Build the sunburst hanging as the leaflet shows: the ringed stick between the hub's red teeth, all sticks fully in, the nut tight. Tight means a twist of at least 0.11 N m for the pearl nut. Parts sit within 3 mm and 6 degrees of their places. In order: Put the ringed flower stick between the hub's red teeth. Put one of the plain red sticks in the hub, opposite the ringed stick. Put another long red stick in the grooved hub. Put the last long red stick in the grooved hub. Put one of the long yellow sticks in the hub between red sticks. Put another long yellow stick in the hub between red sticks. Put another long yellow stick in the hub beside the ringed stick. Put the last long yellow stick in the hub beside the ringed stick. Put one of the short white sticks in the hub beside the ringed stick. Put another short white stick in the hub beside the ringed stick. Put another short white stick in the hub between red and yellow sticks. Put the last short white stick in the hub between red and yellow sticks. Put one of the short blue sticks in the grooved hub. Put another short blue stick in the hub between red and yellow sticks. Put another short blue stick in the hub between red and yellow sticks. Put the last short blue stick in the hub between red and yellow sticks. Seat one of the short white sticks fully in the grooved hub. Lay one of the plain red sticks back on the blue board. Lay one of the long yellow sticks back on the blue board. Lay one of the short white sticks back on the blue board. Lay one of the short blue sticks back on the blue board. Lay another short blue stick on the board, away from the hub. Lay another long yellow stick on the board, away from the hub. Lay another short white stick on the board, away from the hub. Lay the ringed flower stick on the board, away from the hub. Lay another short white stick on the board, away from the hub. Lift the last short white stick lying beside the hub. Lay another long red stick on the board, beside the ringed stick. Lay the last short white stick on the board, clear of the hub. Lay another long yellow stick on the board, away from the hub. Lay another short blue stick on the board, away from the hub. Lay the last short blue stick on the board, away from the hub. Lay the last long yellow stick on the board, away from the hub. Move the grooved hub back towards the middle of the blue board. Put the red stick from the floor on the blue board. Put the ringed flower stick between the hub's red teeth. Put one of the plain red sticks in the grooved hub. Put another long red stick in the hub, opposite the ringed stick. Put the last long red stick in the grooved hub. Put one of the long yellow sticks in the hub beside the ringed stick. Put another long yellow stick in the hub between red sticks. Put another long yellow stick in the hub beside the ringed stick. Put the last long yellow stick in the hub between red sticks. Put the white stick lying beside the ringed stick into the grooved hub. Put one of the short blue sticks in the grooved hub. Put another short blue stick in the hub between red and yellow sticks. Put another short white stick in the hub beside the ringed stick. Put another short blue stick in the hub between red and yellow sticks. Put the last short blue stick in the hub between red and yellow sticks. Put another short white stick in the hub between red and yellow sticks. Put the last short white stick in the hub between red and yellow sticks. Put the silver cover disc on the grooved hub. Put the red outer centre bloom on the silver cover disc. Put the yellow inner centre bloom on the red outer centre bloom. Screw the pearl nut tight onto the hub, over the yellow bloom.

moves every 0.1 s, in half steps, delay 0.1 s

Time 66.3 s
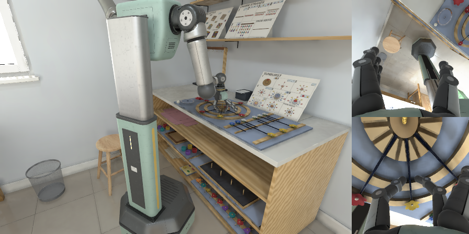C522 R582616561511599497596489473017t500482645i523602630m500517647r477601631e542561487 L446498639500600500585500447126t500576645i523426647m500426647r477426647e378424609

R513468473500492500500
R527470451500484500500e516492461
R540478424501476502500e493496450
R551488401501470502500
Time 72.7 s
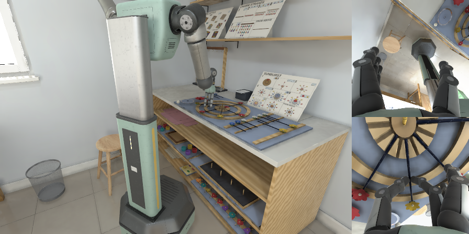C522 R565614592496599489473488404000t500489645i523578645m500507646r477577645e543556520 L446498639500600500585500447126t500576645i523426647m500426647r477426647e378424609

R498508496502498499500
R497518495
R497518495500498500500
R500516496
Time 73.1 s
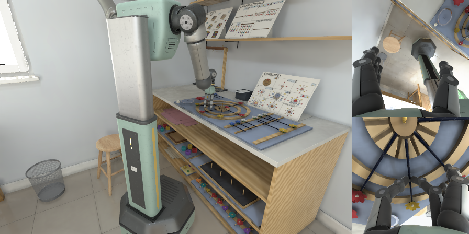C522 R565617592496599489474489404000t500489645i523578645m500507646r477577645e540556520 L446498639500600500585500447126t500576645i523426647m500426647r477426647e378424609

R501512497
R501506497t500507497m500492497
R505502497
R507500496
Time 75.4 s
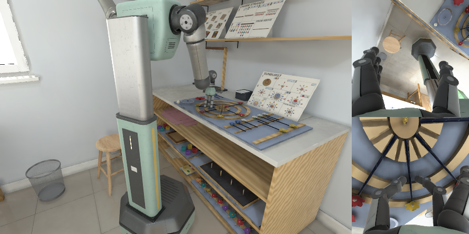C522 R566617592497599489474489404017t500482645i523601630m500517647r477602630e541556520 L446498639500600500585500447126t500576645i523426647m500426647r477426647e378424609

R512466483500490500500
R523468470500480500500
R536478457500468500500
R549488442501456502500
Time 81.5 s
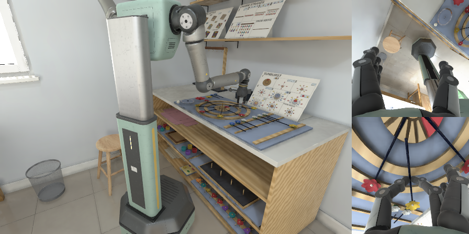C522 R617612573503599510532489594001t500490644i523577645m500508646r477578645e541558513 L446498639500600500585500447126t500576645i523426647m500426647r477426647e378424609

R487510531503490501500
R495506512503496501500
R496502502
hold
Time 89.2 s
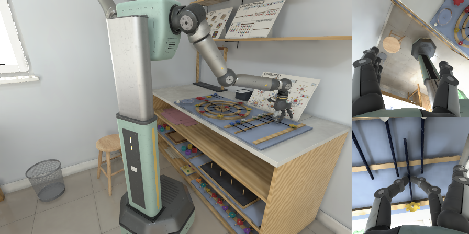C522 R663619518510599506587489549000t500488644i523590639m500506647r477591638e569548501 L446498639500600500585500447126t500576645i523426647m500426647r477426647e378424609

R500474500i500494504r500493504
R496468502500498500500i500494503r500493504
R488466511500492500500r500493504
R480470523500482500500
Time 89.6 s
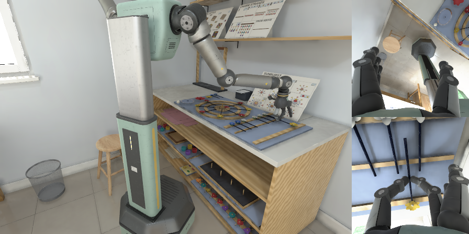C522 R663613519510599506586489550000t500489644i523583643m500507647r477583643e567549501 L446498639500600500585500447126t500576645i523426647m500426647r477426647e378424609

R469478540500468500500i500497501
R457486557500458500500
R444492575501446502500
R436496586501434502500
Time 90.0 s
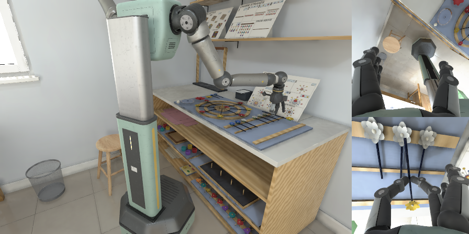C522 R654609532507599508565489575000t500489644i523579644m500507647r477579645e561552505 L446498639500600500585500447126t500576645i523426647m500426647r477426647e378424609

R430498596501428502500
R425498600501426502500
R425498600503426501500
R426498602503424501500
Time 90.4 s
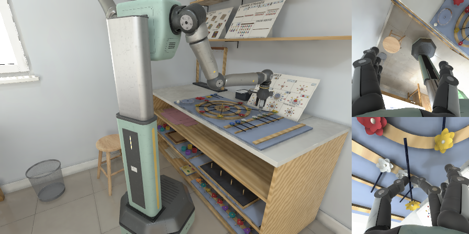C522 R640609551502599510522489597000t500489644i523579644m500507647r477579645e554554512 L446498639500600500585500447126t500576645i523426647m500426647r477426647e378424609

R428498601503424501500
R426498602501424502500
R425498600501424502500
R424498603503424501500
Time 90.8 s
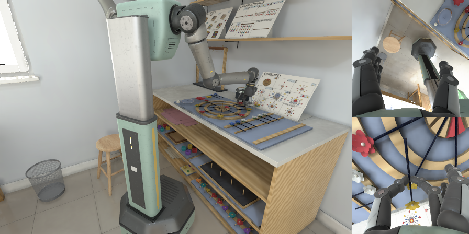C522 R622609576495599510458489590000t500489644i523579644m500507647r477579645e551553521 L446498639500600500585500447126t500576645i523426647m500426647r477426647e378424609

R426500602503426501500
R429500599503426501500
R433502590503432501500
R441506579501440502500
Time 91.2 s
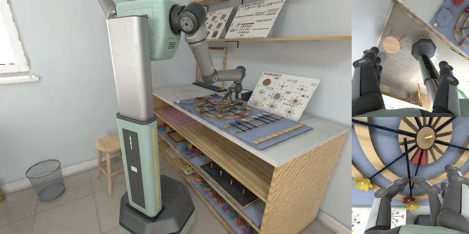C522 R608610596491599507420489559000t500489644i523579644m500507647r477579645e552548530 L446498639500600500585500447126t500576645i523426647m500426647r477426647e378424609

R455512561501454502500e515472535
R466514544503466501500
R478512527503478501500
R488508513502488499500
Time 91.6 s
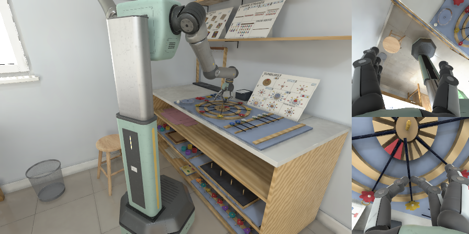C522 R598613609489599503405488529000t500489644i523579644m500507647r477579645e554543536 L446498639500600500585500447126t500576645i523426647m500426647r477426647e378424609

hold
R499500498
hold
hold
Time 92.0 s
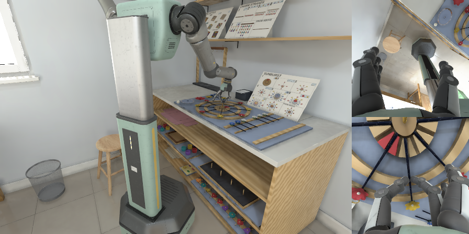C522 R597614610489599503405489528000t500489644i523579644m500507647r477579645e555543536 L446498639500600500585500447126t500576645i523426647m500426647r477426647e378424609

hold
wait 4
R498506496500498500500
R496514496
R496516496
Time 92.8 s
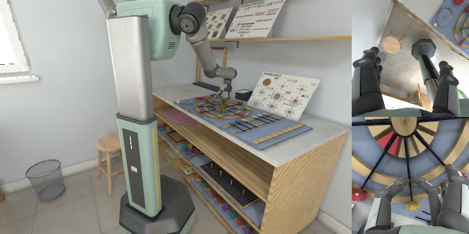C522 R597616610489599503404489527000t500489644i523579644m500507647r477579645e555543536 L446498639500600500585500447126t500576645i523426647m500426647r477426647e378424609

R498514496
R499510498
R499506498
R499502494
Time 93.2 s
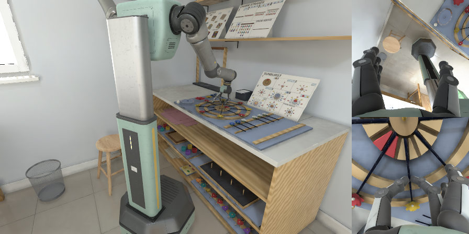C522 R597618610489599503404489527000t500489644i523579644m500507647r477579645e556542536 L446498639500600500585500447126t500576645i523426647m500426647r477426647e378424609

R497500490
hold
hold
hold
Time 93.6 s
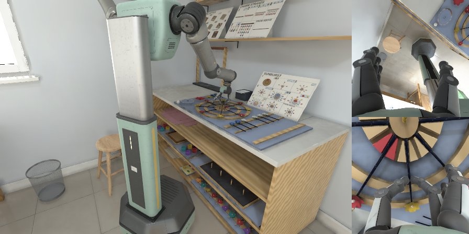C522 R597618609489599503404489527000t500489644i523579644m500507647r477579645e555543535 L446498639500600500585500447126t500576645i523426647m500426647r477426647e378424609

Rt500505498i500499501m500493497
Rt500502499i500499500m500497499
Rt500499500i500500499m500501500
Ri500501500
Rt500499500i500501500m500501500
Rt500499500
Rt500497500m500503500
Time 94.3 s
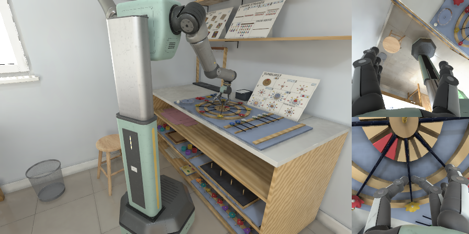C522 R597618609489599503404489527005t500486645i523579645m500509647r477579645e555543535 L446498639500600500585500447126t500576645i523426647m500426647r477426647e378424609

Rt500493500i500507496m500508499r500508496
Ri500514492r500514492
Ri500514492r500514492
Rt500499500i500513491m500503500r500511492
Ri500511492r500509493
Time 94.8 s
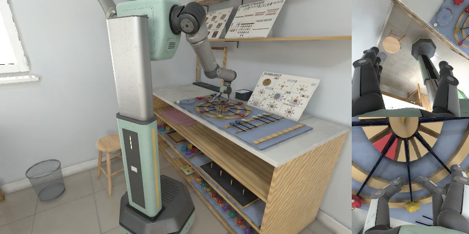C522 R597618609489599503404489527017t500481645i523592638m500516646r477592638e555543535 L446498639500600500585500447126t500576645i523426647m500426647r477426647e378424609

R501496497i500509493r500504496
R501490497r500505496
R501480497i500502498
R501472493500504500500
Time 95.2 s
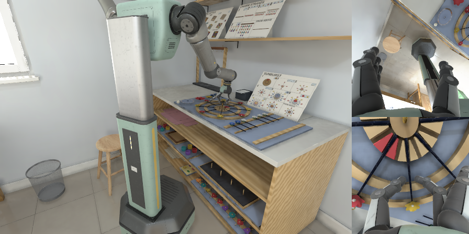C522 R597617609489599503404489527017t500481645i523602630m500516646r477595635e555543535 L446498639500600500585500447126t500576645i523426647m500426647r477426647e378424609

R507468487500510500500r500504497
R520470474498522501500i500503497r500504497
R535474458498538501500r500504496
R550482439500556500500r500503497
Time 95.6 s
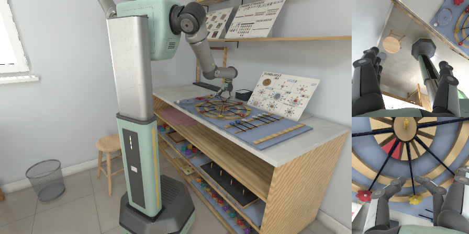C522 R600611605489599504409489539017t500481645i523600632m500516646r477600632e552546533 L446498639500600500585500447126t500576645i523426647m500426647r477426647e378424609

R564492423500570500500r500504497
R575498413500580500500r500503498
R581498408497586499500r500504496
R580498406497588499500r500501499
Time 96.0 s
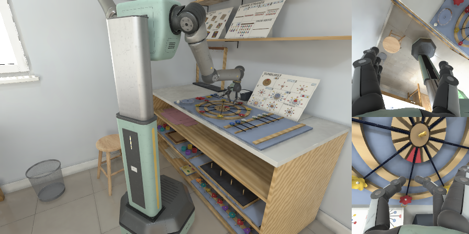C522 R615609589493599510443488581017t500481645i523600631m500516646r477602630e551551525 L446498639500600500585500447126t500576645i523426647m500426647r477426647e378424609

R582500405499588498500r500502498
R581500408499588498500
R580498406497588499500
R578498407497588499500
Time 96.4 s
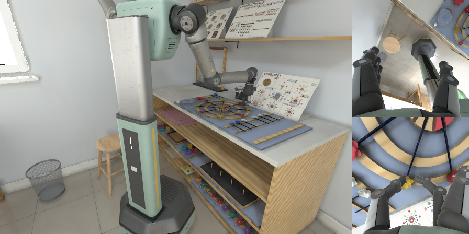C522 R633609568500599512507488599017t500481645i523600631m500516646r477601631e555552516 L446498639500600500585500447126t500576645i523426647m500426647r477426647e378424609

R581500408499588498500
R577504412499584498500
R570508417499578498500
R556510434497562499500
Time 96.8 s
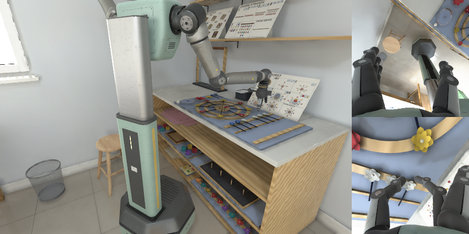C522 R650610549507599509566489574017t500481645i523600631m500516646r477601631e562550510 L446498639500600500585500447126t500576645i523426647m500426647r477426647e378424609

R544510449497548499500
R527512469499530498500
R512512483499516498500
R503508492
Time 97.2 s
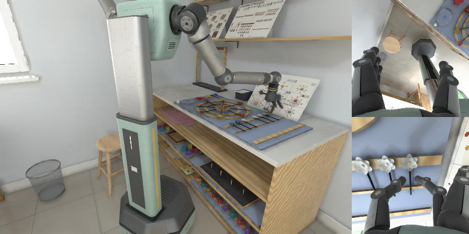C522 R659614539509599506587489549017t500481645i523600631m500516646r477601631e567548509 L446498639500600500585500447126t500576645i523426647m500426647r477426647e378424609

hold
hold
hold
hold
hold
